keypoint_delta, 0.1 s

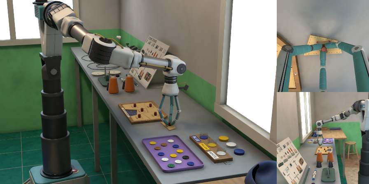R 149 737 1884, 0 100 0, -23 0 -97, 8, tips 0 -8 198, 10 6 199, -9 6 199. Base. Camera 758, 0 30 96, 100 0 0

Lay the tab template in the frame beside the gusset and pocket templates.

R499497500503499510499499492t500519492i475485488m525486488 B500500500
